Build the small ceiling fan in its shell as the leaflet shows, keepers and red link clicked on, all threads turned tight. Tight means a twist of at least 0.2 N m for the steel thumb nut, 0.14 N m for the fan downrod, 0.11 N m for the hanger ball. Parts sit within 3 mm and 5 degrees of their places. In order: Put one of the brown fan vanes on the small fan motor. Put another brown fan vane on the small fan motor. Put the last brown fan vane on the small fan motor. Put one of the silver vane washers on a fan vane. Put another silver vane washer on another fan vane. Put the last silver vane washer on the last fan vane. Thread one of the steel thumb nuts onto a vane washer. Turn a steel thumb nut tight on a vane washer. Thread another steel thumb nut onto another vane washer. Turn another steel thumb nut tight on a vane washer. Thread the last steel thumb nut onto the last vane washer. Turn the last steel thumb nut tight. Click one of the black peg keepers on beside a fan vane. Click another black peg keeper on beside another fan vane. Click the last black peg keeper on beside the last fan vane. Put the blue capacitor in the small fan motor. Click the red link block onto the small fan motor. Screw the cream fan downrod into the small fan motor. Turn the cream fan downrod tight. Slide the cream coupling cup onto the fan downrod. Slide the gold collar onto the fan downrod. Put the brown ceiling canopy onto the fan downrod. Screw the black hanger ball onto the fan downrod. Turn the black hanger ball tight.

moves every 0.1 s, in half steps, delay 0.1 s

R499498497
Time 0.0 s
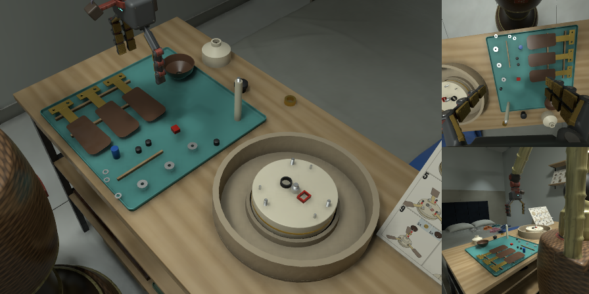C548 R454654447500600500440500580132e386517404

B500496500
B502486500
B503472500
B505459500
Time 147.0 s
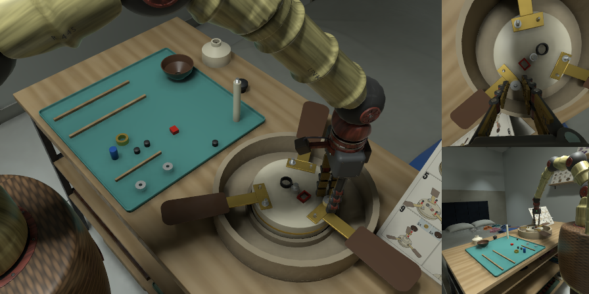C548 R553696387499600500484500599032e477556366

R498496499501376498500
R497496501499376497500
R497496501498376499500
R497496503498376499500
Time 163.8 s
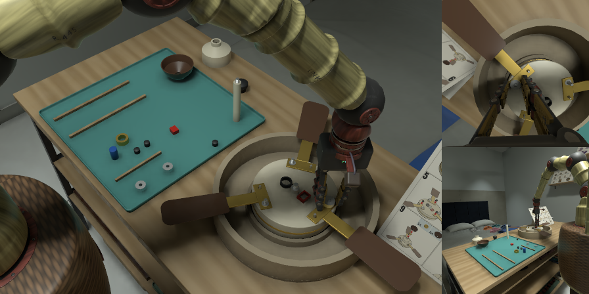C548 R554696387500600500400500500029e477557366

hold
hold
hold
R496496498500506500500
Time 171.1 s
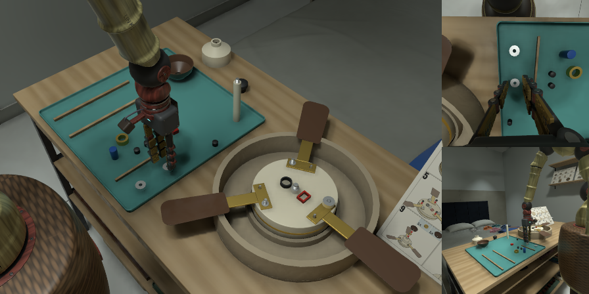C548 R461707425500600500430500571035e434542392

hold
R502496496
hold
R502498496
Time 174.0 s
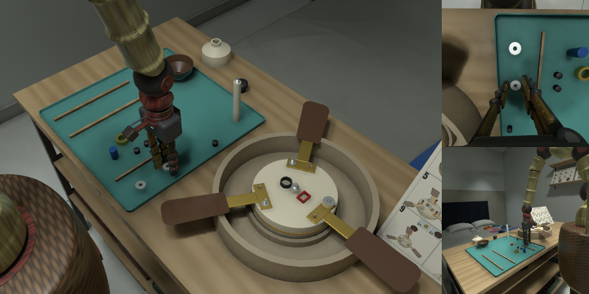C548 R462713426500600500430500571028e437547395

hold
hold
hold
hold
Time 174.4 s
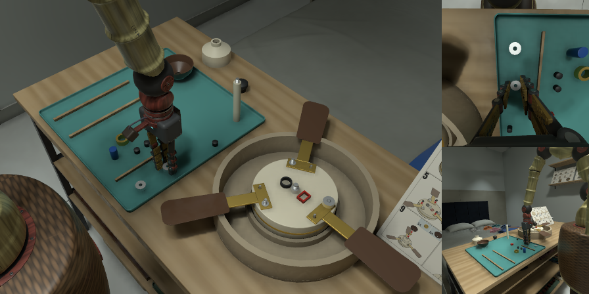C548 R462713426500600500430500571023e437547395

hold
R501474498
R508450497501494498500
R531426494501470498500
R555420489500444500500
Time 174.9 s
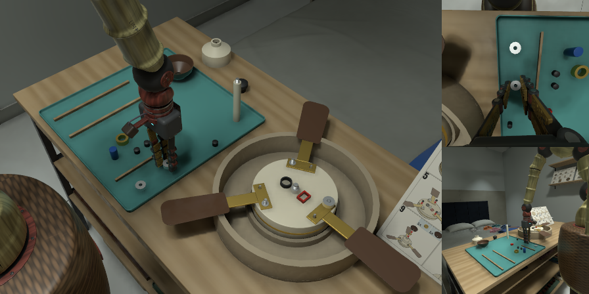C548 R463709426500600500429500570023e436543392

R583436491499422502500
R595462487498410499500
R600478487498404499500
R600478487499402497500
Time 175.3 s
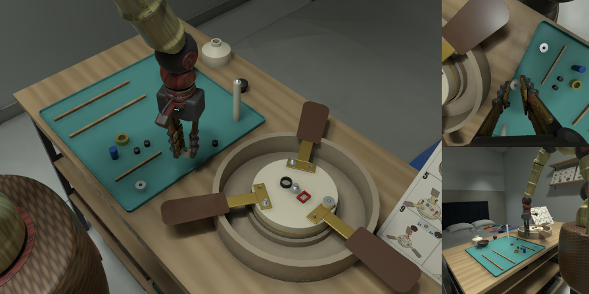C548 R478697424499600500404499527023e439538385

R600476487499402497500
R598476486501402498500
R598478486501402498500
R600478487501402498500
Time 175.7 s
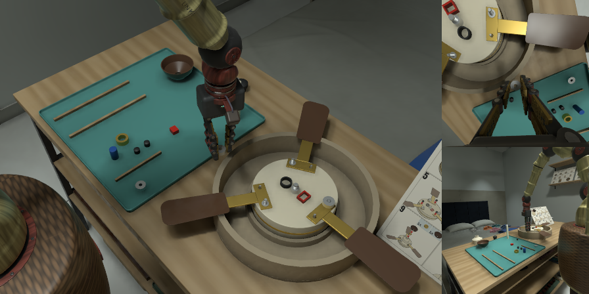C548 R498693422499600500409499459023e447540383

R600478487499402497500
R598476486499402497500
R596476485501402498500
R593480486501406498500
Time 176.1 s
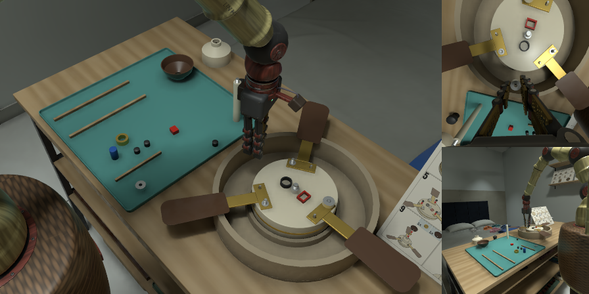C548 R519689419499600499457499410023e457544381

R582494488501418498500
R563508491501434498500
R536520494501462498500
R512524499501484498500
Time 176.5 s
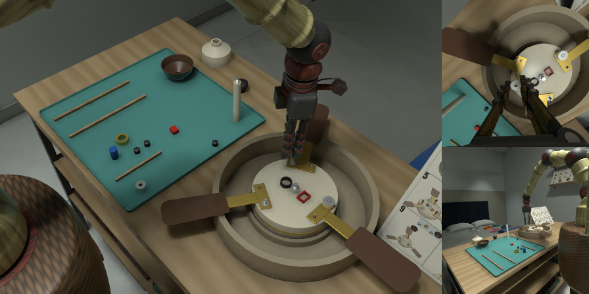C548 R536688417499600500515500401023e466549380

R498516499
hold
hold
hold
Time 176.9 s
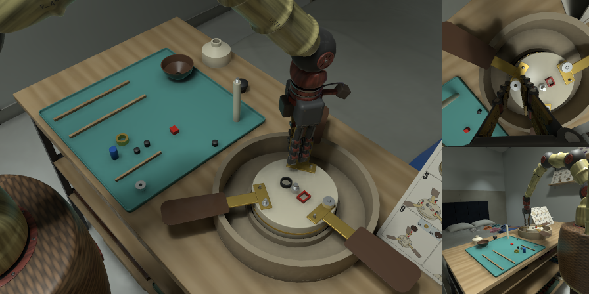C548 R538692417500600500522500402023e468552380

hold
hold
R497496501
hold
hold
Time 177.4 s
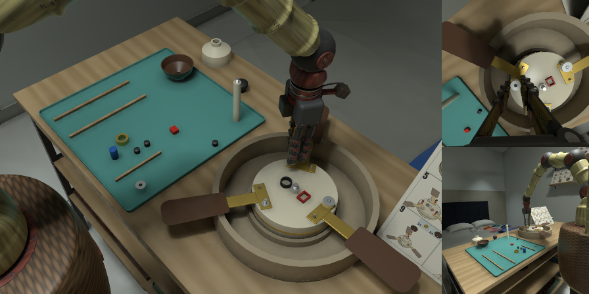C548 R538692417500600500521500402023e468552380

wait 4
R499498497
R499500497
R499502497
hold
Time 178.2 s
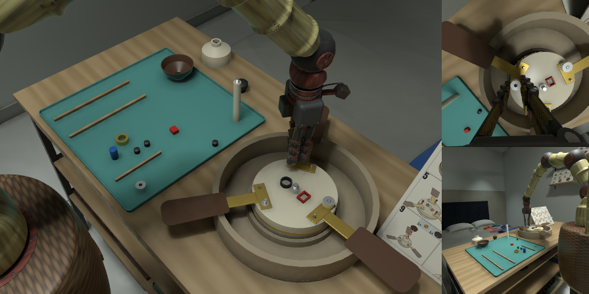C548 R538692417500600500521500402023e468552380

R498502499
R498504499
R498508499
R499508497
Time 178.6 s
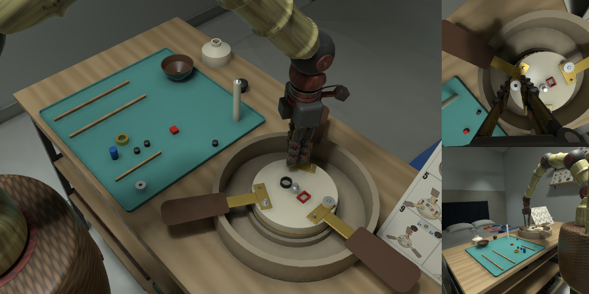C548 R538694417500600500521500402023e468553381

R499508497
R498506499
hold
hold
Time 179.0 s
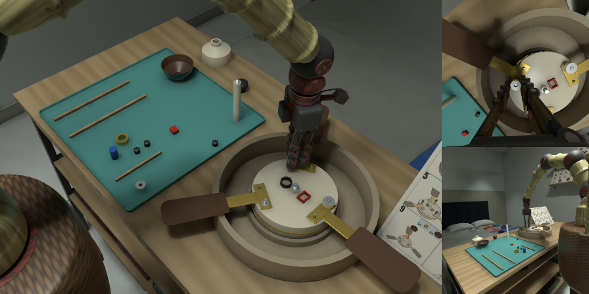C548 R538695417500600500521500402023e469554381

R499500497500550500500
R499500497500598500500
R499500497500622500500
R499500497500624500500
